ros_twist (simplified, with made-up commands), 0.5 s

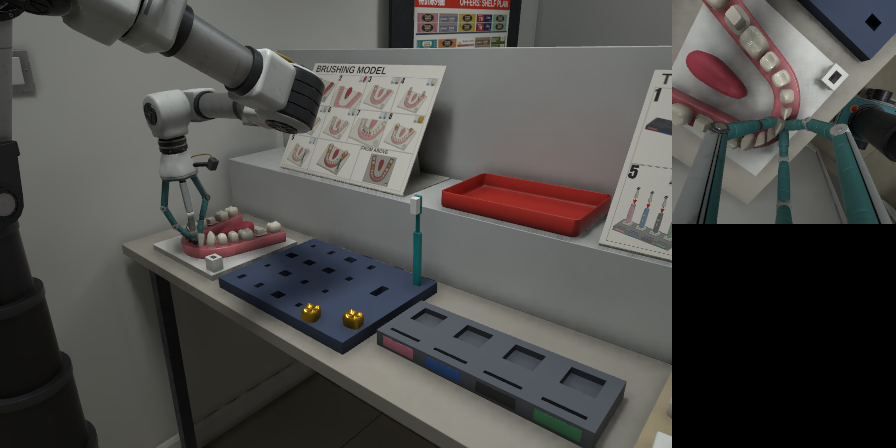R 444 -34 43, 6 -2 -100, -96 27 -7, 7, tips 0 -17 201, 6 3 197, -5 3 197. Base. Camera -445 -721 466, 88 32 -36, 33 -94 -3

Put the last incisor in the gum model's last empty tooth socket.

twist: {linear: {x: 0.000, y: -0.001, z: -0.012}, angular: {x: 0.00, y: 0.00, z: 0.00}}
gripper: {position: 0.000}
thumb: {thumb_x: 0.000, thumb_y: 0.000, thumb_z: 0.000}
index: {index_x: 0.000, index_y: 0.000, index_z: 0.000}
middle: {middle_x: 0.000, middle_y: 0.000, middle_z: 0.000}
cmd_vel: {linear: {x: 0.000, y: 0.000}, angular: {z: 0.000}}
